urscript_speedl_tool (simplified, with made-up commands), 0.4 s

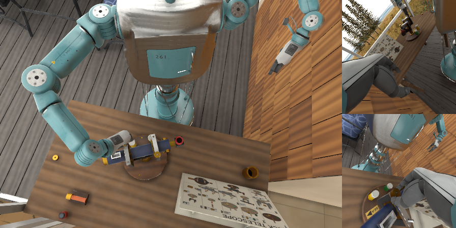R -175 889 193, 0 100 0, 79 0 61, 11, tips 14 27 124, 15 63 125, 6 44 72. L 481 817 525, 0 100 0, 56 0 83, 33, tips 15 -14 124, 15 -80 125, 6 -44 74. Base. Camera 1122, 2 94 34, 100 -2 0

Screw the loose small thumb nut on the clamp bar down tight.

right: speedl(in_tool([0.002, -0.001, 0.000, 0.01, 0.00, 1.86]), a=5)
right: rq_move(255)
right: set_thumb([0.004, 0.007, -0.001])
right: set_index([0.002, -0.002, 0.000])
right: set_middle([0.000, 0.001, -0.009])
left: speedl(in_tool([0.000, 0.000, 0.000, 0.00, 0.00, 0.00]), a=5)
left: rq_move(166)
left: set_thumb([0.000, 0.000, 0.000])
left: set_index([0.000, 0.000, 0.000])
left: set_middle([0.000, 0.000, 0.000])
set_base([0.000, 0.000, 0.000])
